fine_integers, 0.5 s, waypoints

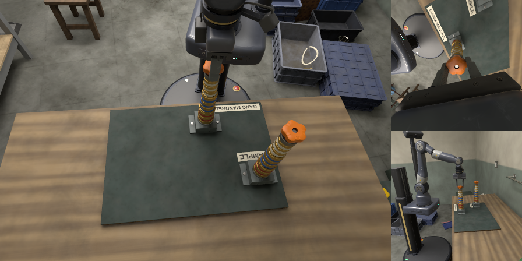R 438 18 272, 0 0 -100, 99 17 0, 44. Base. Camera 820 31 674, -47 -5 -88, -18 98 4
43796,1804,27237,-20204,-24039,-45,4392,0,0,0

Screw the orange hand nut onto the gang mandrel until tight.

43782,1808,27277,-20413,-23862,-36,6392,6,-8,0
